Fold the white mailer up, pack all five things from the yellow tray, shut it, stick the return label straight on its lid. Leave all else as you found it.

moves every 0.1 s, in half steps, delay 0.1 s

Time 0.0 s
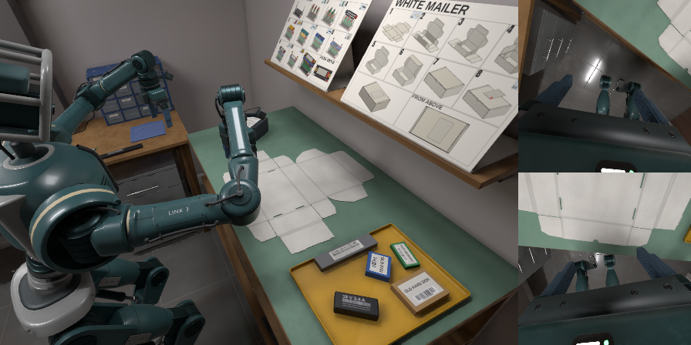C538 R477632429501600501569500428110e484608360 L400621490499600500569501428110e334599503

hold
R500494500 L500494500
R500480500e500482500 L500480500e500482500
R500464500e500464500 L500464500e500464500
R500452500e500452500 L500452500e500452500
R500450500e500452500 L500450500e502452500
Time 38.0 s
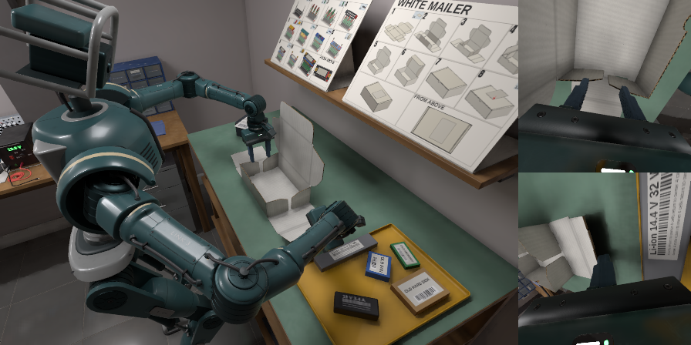C538 R527670390480587545536550421000e486610312 L490660477501600500409501459056e426598516

R482422545500500500514
R474424560500500500509
R472432570500500498521
R475450576501500486500
R485468577500500473523e516482522
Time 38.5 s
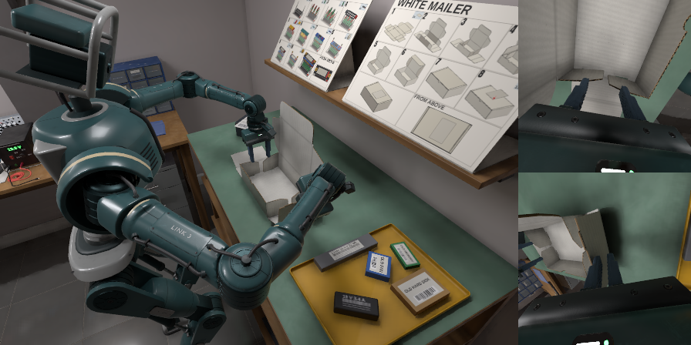C538 R520652406486588545539547421024e489606316 L490660477501600500409501459056e426598516

R489488575500500465500
R492500572500502463518
R495514567502504464500
R502522556502504464515
R508530539505502466500
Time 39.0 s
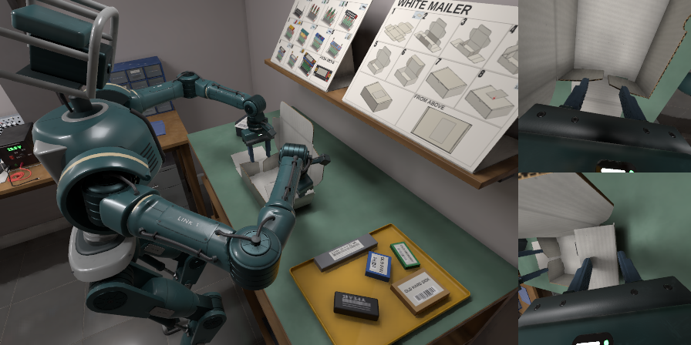C538 R519653422513588547550535420056e493605324 L490660477501600500409501459056e426598516

R515532524509502469489
R514530518506502473500
R510526521501504478481
R506536518489510483500
R506546512480514487500
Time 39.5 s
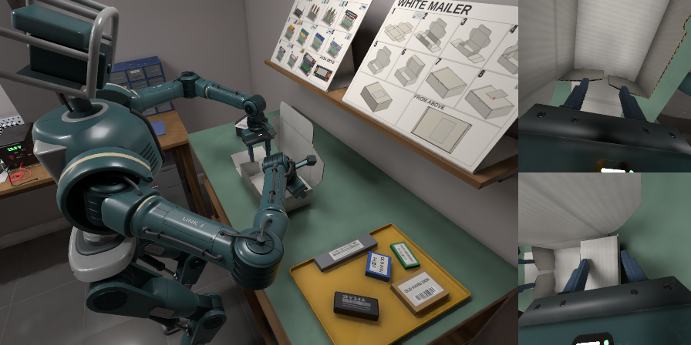C538 R521660428534581548554525419056e493610327 L490660477501600500409501459056e426598516

R505536505483510492500
R502518500
hold
hold
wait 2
R500522498490506498492
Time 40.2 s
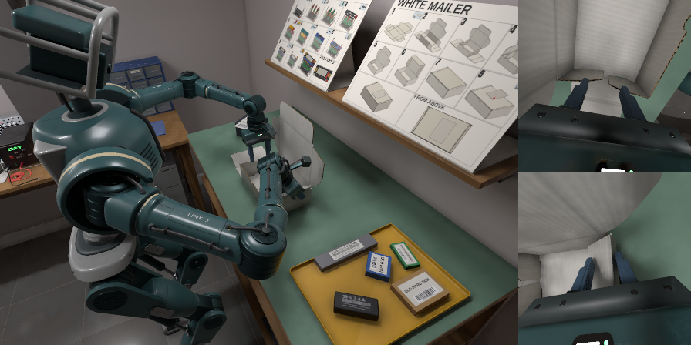C538 R521664429539583541551517416039e494612332 L490660477501600500409501459056e426598516

R499540496481512494484
R500542490476516490500
R503530486477514491483
R506530483484510496500
R506532483 L498506502500500502484
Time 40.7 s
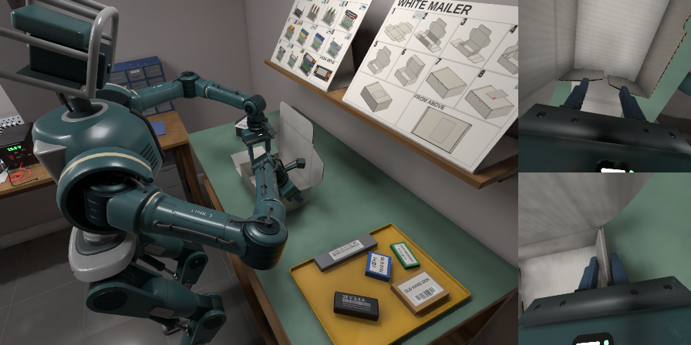C538 R521670427549584524542501409016e495614339 L490660477501600500409501459056e426598516

R505534485495500503497e497504493 L498478502
R505528487496500501493e499500496 L498450502500498500480
R502518492 L495450503496486499500
R502516492 L486480507491472502495
R506514481 L483500511489466504500
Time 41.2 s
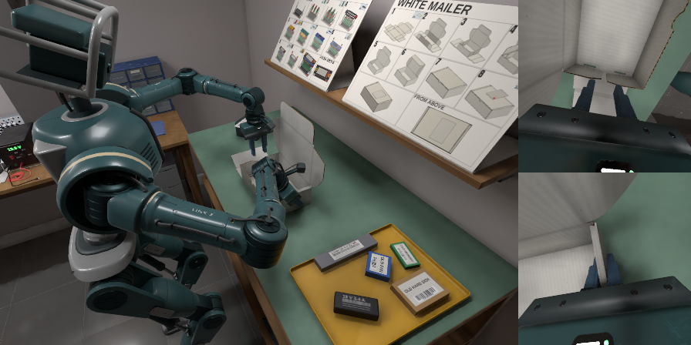C538 R522673425549584522542500409009e495614339 L488652478501600498412500453031e423595518

R513514468 L483500511487464501494
R518512455 L484498509487464501500
R519512453 L482500508489464502496
R520510455 L482500508489464504500
R520510455 L482500508487464503494
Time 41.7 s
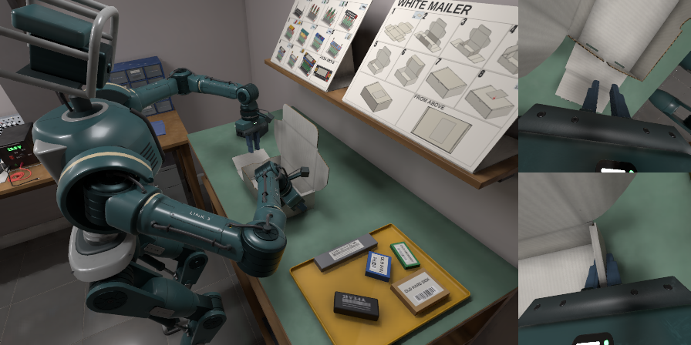C538 R526673418549584523542500409009e494613331 L483652481502599487434491425020e416597523

R518508455 L484500509487464501500
R517508459500502502503 L484500509489464502496
R512510472 L484498509489464502500
R505512485 L484498509487464501497e465496517
R502512492 L483500511487464501500e464498516
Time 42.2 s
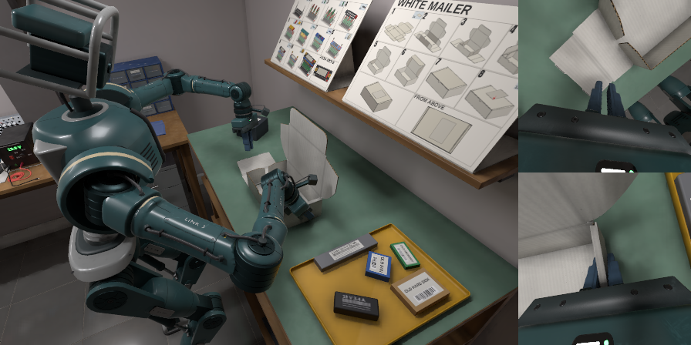C538 R529673411549584523541501409012e492612325 L479652482507597479459483411006e407598528

L483500511489466502495
L484500509489466504500
L486498509489466502500
L492500506492478500500
L497500503
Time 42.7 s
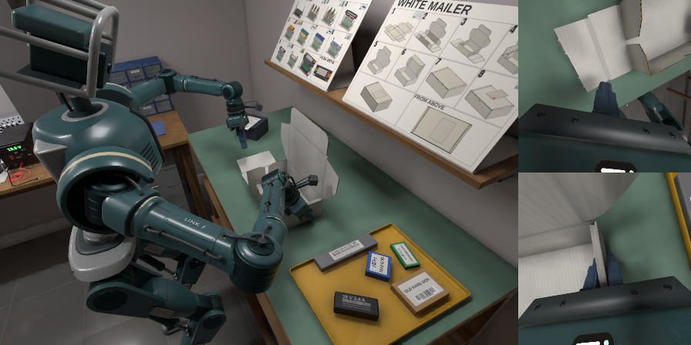C538 R529674411548585522541501409012e492612325 L474652485514595472488474404000e398599531

hold
R503510495
hold
hold
L502502498
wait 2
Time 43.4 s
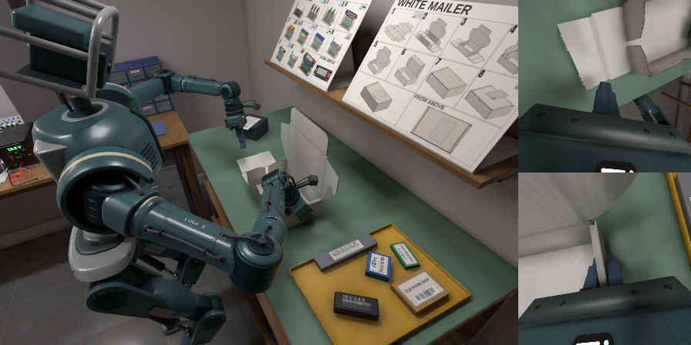C538 R529674411548585522541500409012e492612326 L474652485514595471489473404000e398599531

hold
L507516516495488505500
L511532533490476508500
L511540543488470510500
L511540543488470510500
R503510495 L511538541486470507500
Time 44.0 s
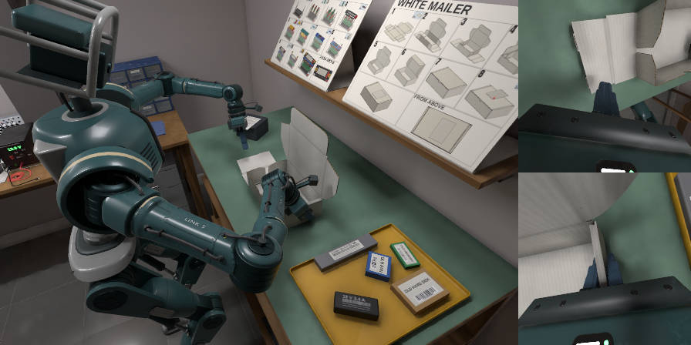C538 R529674411548585522541500409012e492612326 L476658492514593467506466406000e396602531

L512538540486470507500
L511540541488470508500
L513542536488472508500
L514556518487478505500e510520494
L516562493487486501500
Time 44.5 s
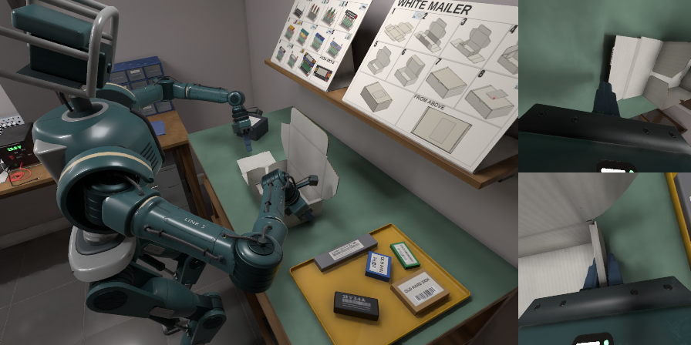C538 R529674411548585522541500409012e492612326 L478668502518590460532456416000e396607531

L520540466490494498500
L524506448493498496500
L520470455495500497500
L513448468
L513430468
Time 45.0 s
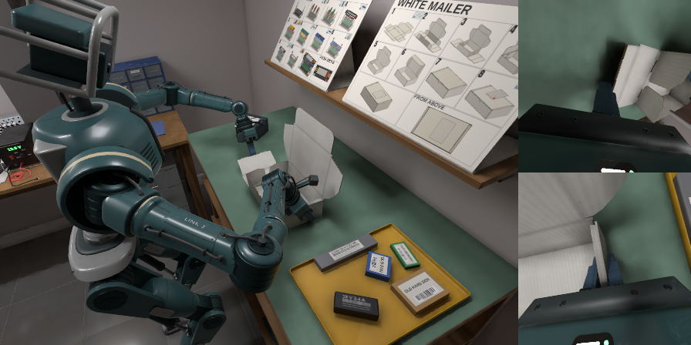C538 R529674411548585522541500409012e492612326 L483671493521586454535449421000e399609529

L518422457500500500514
L525424442500500500509e534468493
L531434433502500498520
L538450431510500490500
L543468436518500482526
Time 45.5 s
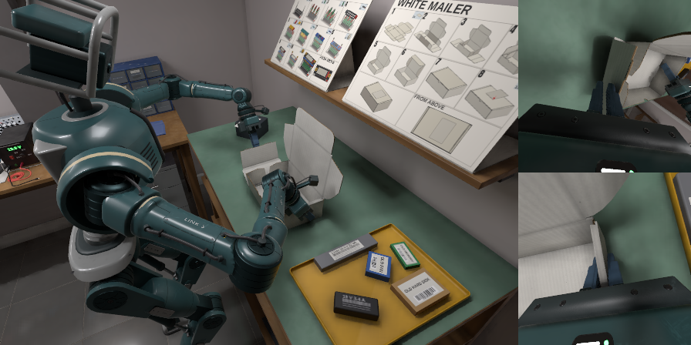C538 R529674411548585522541500409012e492612325 L489653480522587455534450420012e407602527

L546486441524500475500
L548498443527498473521
L544512450526496475500
L540522460524496475515e541494474
L533530479521496472500
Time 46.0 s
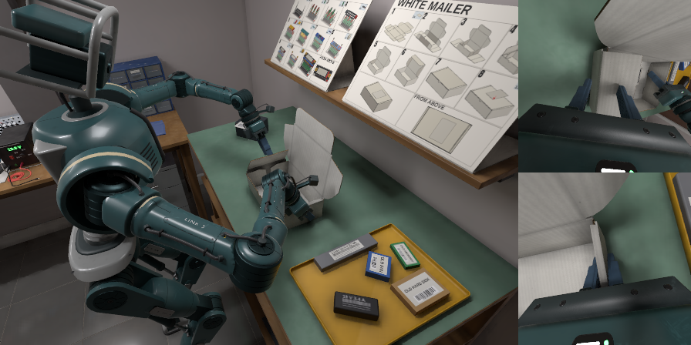C538 R529674411548585522541500409012e492612326 L501651466541588476526463411051e418599522

L528528492515498471489
L524526495514498476500
L522528493516496485485
L518540494521490497500
L513550499523484505500
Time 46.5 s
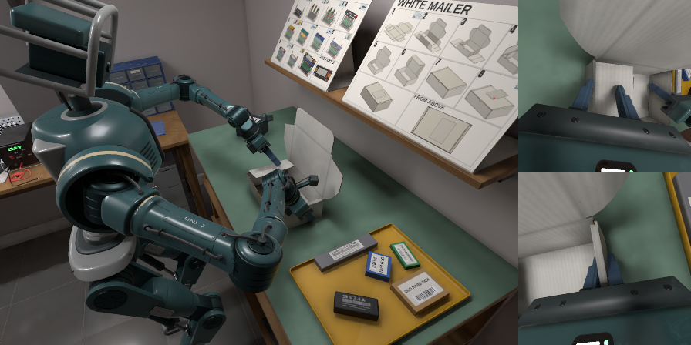C538 R529674410548585522541500409012e492612326 L507657463559580493523474406039e422603518

L508554502517488508500
R500510498500498500500
R500510498
hold
hold
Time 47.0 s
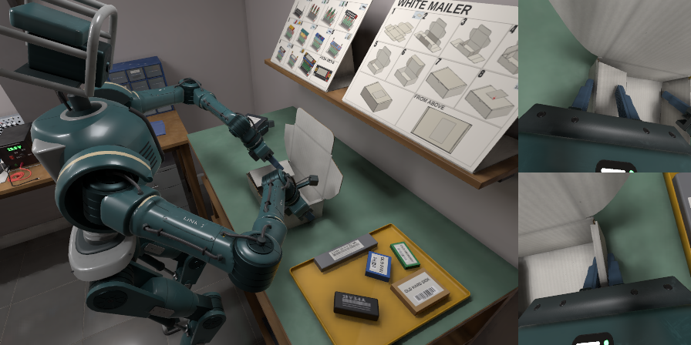C538 R529674410548585522541500409012e492612326 L508661463558582502529482406041e426604515

hold
L497508505493504505507
L492494508484508507517
L487476513480510506500
L485466511480510506493e467478529
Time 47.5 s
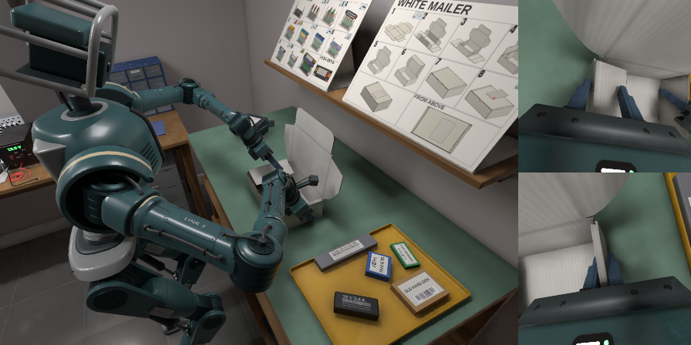C538 R529674410548585522541500409012e492612326 L507660464556583494526475407058e421603519

L483468504482506514500
L484474498485504519500
L498494500495502505510
L514518503507500485500
L522526495513498478494
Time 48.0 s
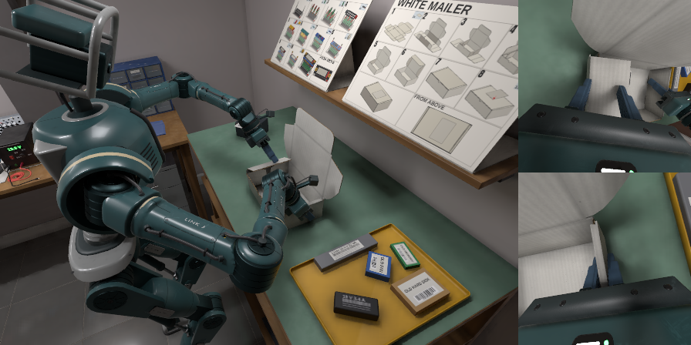C538 R529674410548585522541500409012e492612326 L504654465550585482524467409055e419601521

L522524486516496483481
L519534490519490496500
L513546497521486505500
L506536499515490505500e530504474
L502516500508494502500
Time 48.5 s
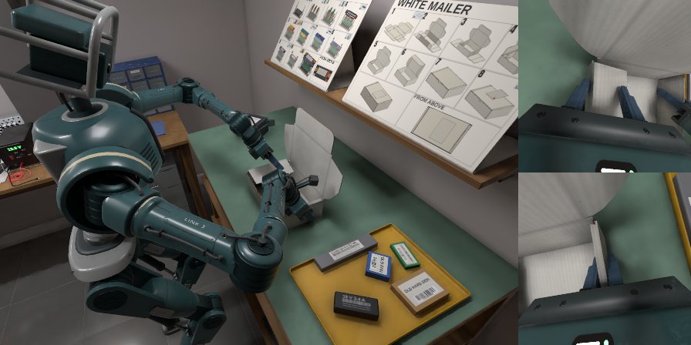C538 R529674410548585522541500409012e492612326 L508663463557582501529481406040e425604515

hold
hold
hold
hold
R503506497 L503524497507496506492
R503502497500500498500 L503542497516488510490
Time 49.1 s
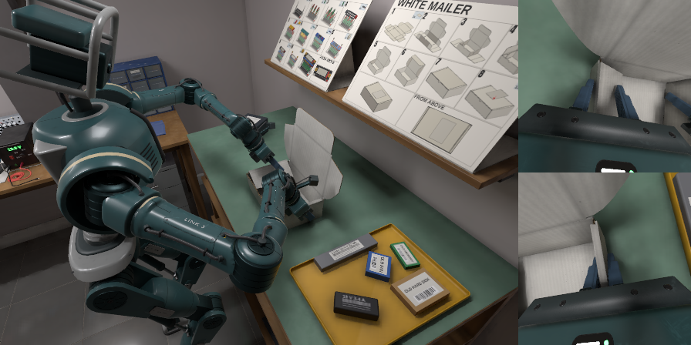C538 R529674410548585522541500409012e492612326 L508663464557582503530483406039e427604514

R505498495 L500546500520486511485
R505494497 L496538499518488510490
R507490497502502498500 L493530503510492508487
R507490497500502500495e502488498 L490526506503496507490
R505492497 L493522503497500503491
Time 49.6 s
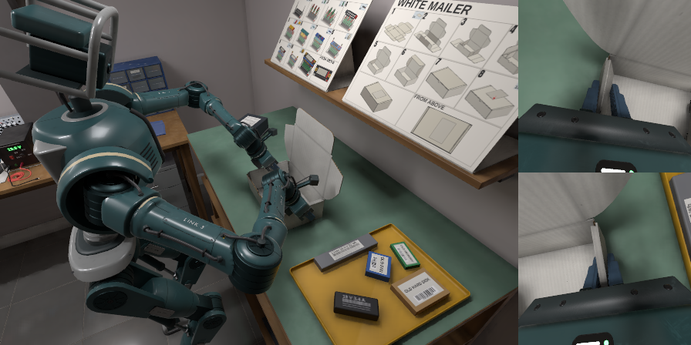C538 R529672410549585521540500408011e492611325 L508668466550584523541500409016e433605508

R502494498500500500500 L495516503497502503492
hold
R502496498
hold
L498512500500500502497
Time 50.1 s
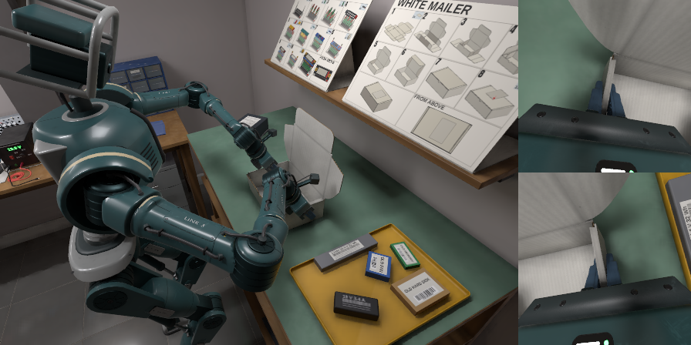C538 R530672409549585520540499408008e492611325 L507669466550584522540500409009e432605509

hold
hold
hold
hold
R502506500 L496520499
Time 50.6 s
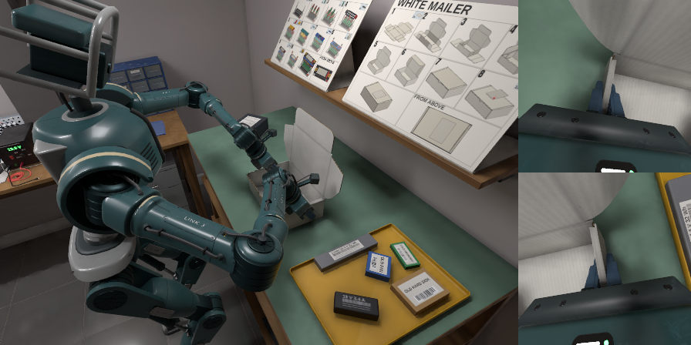C538 R530672409549585520540499408008e492611325 L507669466550584522541500409009e432605509

R502516500 L497528497
R502522500 L496536499
R502524500 L496544499
R502530500 L496550499
R502536500 L496550499
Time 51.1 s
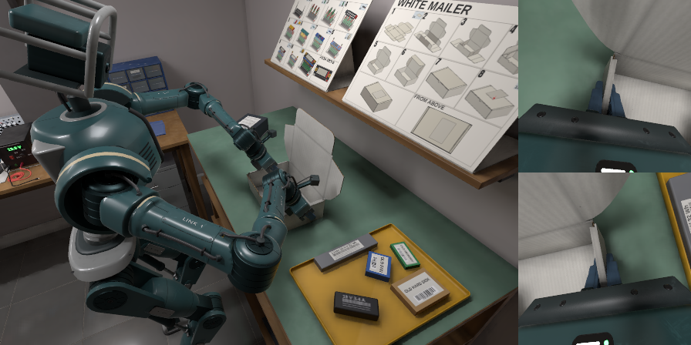C538 R530673409549584521540500408009e492612325 L507670466550583524541501409009e433607508

R500536500 L497544497
R500534498497500503511 L498540498493502505511
R500536498 L498536500495502505500
R503534497494500501523 L497530503501500506522
R506532491483500494500 L497530512517500508500e514500483
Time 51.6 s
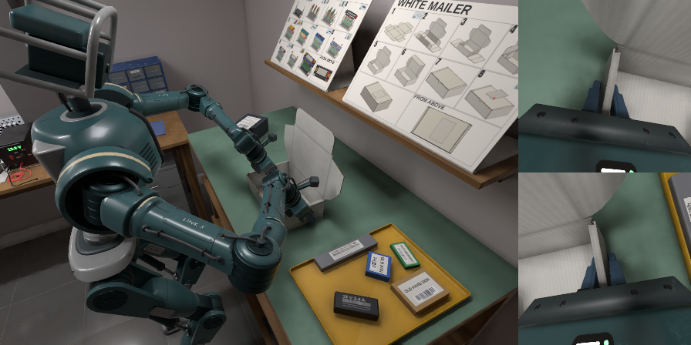C538 R530674409549585521540500408024e492612326 L507674466549584522540500408024e433608507

R510534484472500488513 L494532517526500510513e525496471
R509534486474500488500 L496532518524500510500
R508536490482500490500 L497534514517500506500
hold
hold
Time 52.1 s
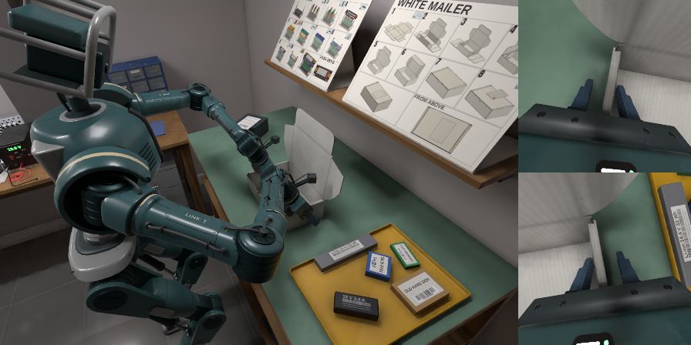C538 R530674407553584508541482410043e494612330 L506674468542584534539516410042e437605503

hold
hold
L503532507507500497500
hold
hold
R504508499503502497505 L503504505499498494505
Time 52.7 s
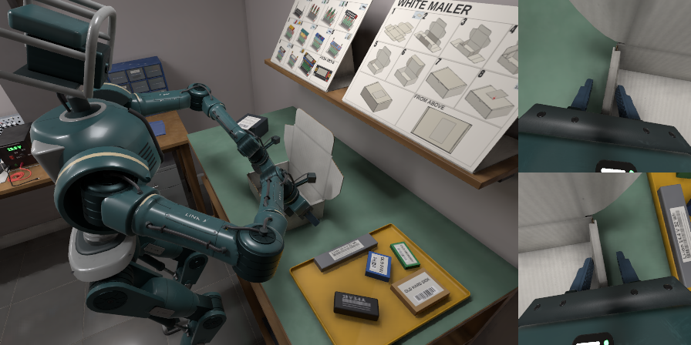C538 R530674407553584508541483410042e494612330 L506674468542584534539517410042e437605503

R502476502508502500503 L503472503494498492503
R497438503514502501500e498470473 L500434498490498492500
R491406502517502506500 L495406493486500491500
R489402493516496510503 L491400494483506494500e473450537
R494416482512490511509 L491410496482512496500
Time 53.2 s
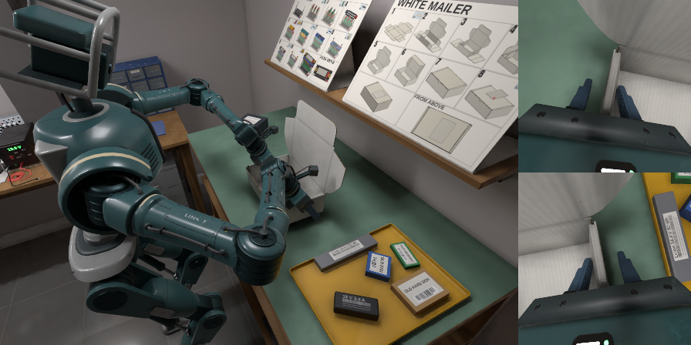C538 R529658407548586517541495409049e493605323 L505657467546586523539504408045e432598510

R505446458504478509500 L489428502488522497500
R516474438496468507506 L488450508494532499505
R523492425492464506500 L489464514496538501500
R527498416490464506503 L487468522498536502493
R538500396488464506500 L483468541500536500500
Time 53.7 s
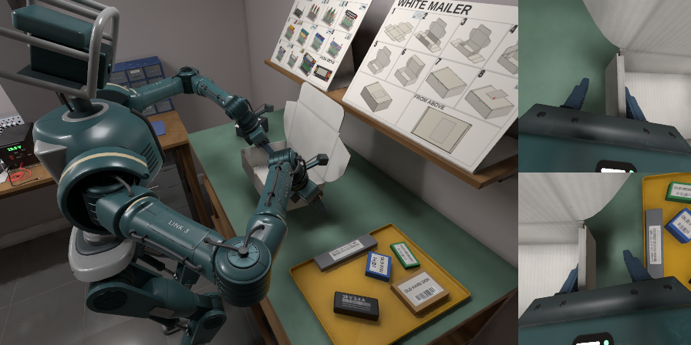C538 R530650399537589527562499421075e487599311 L503644463550587505515496401059e426592516

R500500500500500500500 L500500500500500500500
hold
R499502496503492503507
hold
hold
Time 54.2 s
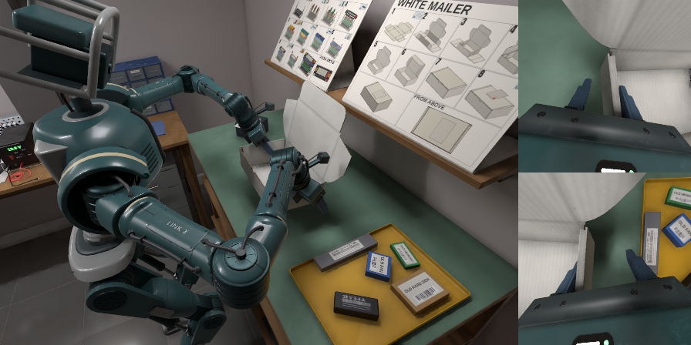C538 R529649399536589527563498423077e488600312 L503643462550587504514497401048e426592516

R508518500500498498500 L504522509497502495500
R513534505499500494500 L509544514497502493500
R516552510498500491500 L512566521496502491500
R518562512498500489500 L513576523496500489500e483542511
R516566512496500489500 L514580522496500489500e484542509
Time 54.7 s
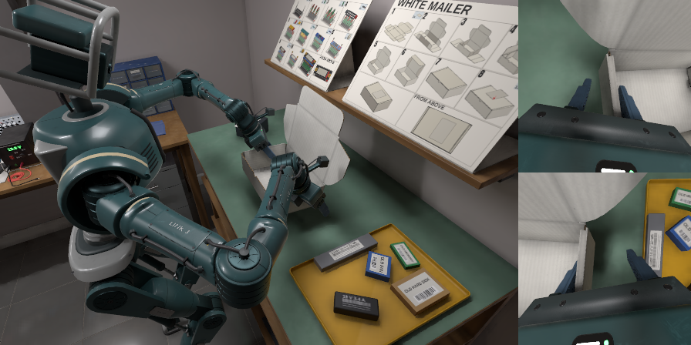C538 R531656401540588527563494423077e489604315 L505653464554584502512495401048e424600517

R516562510496498489500 L512576519496500489500e484540507
R513554507498498491500 L509564516498500491500e487538503
R507546504 L505552513
R504538499500500498500 L502540509
R500528498500502498485 L499530504500500500495
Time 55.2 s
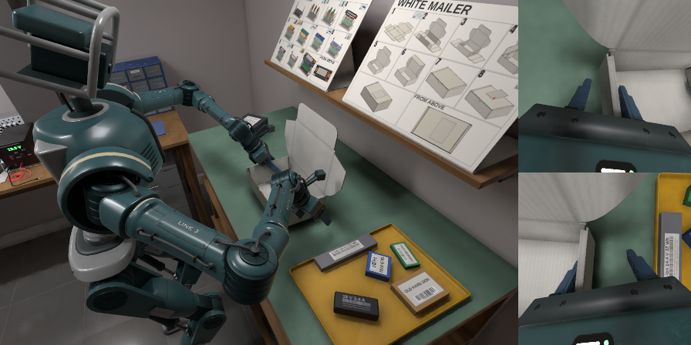C538 R534669404546585525563489423077e490609319 L508669467560580501513492401048e423608517

R495516503504510501500 L497518503502492502500
R492506508507518504472 L497508503503480507493
R490502510509522506500 L498502502504474509500
R489502512509524506477 L496500501504474511496
R486500517511524505500e506506518 L497498497504476511500
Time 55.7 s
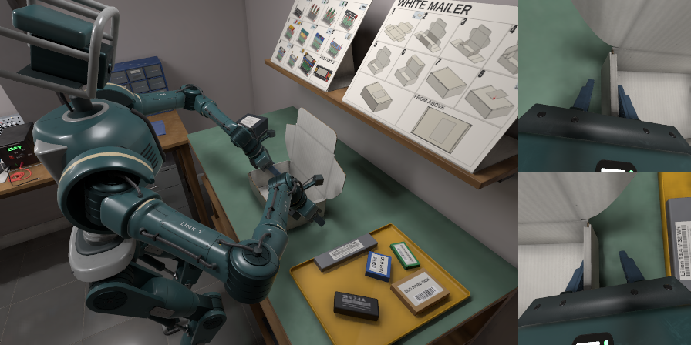C538 R532672406547585524552495415044e490612321 L507671467555583511526495404035e427610513

R486500517509522504500 L497498497504476509500
R492500510505514503500 L498498498503484505500
L498500500502494502500
L500500500
hold
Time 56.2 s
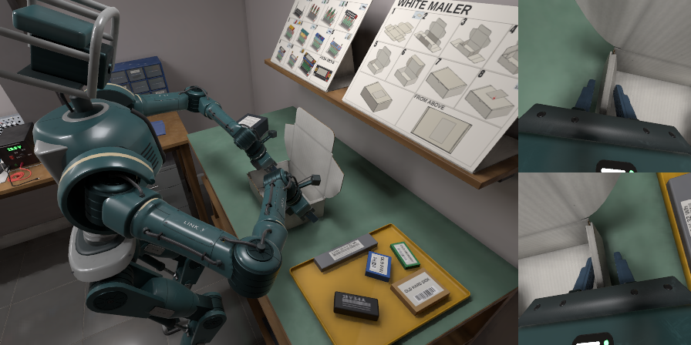C538 R530672409548585522540501409034e491613324 L507671466549585520540499408035e430610510

R500500500500500500489 L500500500500500500489
R502500502
R503498503500500500482 L502500502502498500479
R503498503498498500500
R503498503 L501498504
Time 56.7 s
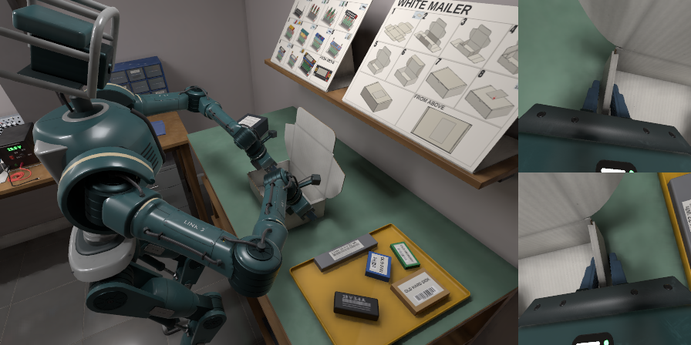C538 R530672410548585522541501409012e492613324 L507671466549585521540499408013e431610509

hold
R502498500 L501498504502500500500
L500500502
R502498498500500500495 L500500502502500500495
hold
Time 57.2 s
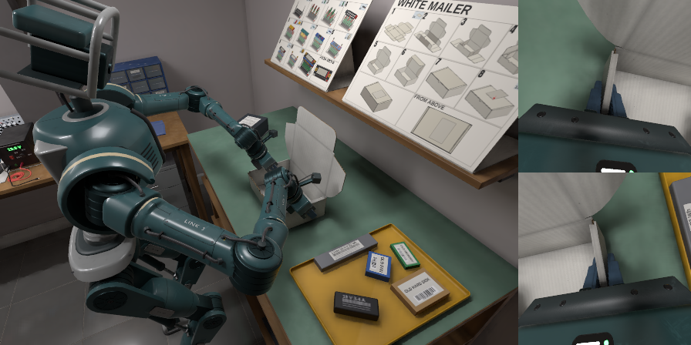C538 R530671410548585522541501409012e492613325 L507670467549585521540500408012e431609509

L500498502
hold
hold
L498500498498500500497
L498500500498500500505
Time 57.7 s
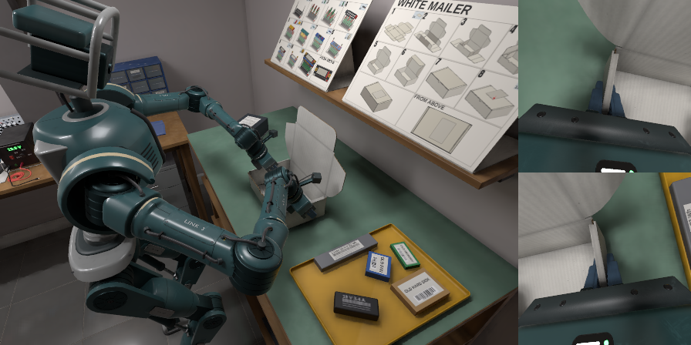C538 R530671410548585522541500409009e492613325 L507670467548585522541501409009e431609509

L500500500
R500498500502500500497
hold
hold
hold
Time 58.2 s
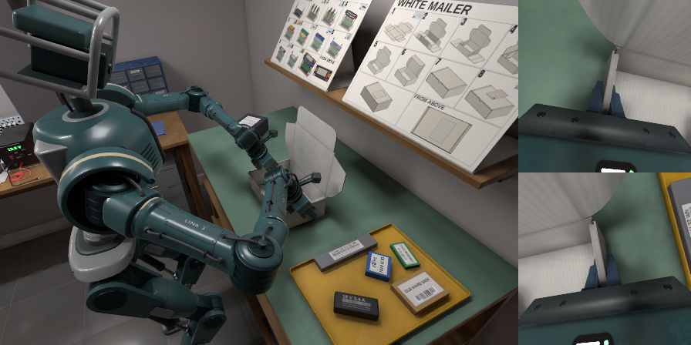C538 R530671410548585521541499409008e492613325 L507670467548585523541501409009e431609509

hold
R500510500 L498510500498502500509e500500500
R500520500 L498520500e500504498
R500524498 L498524500
R500524498 L500526500
R500530498 L500532500
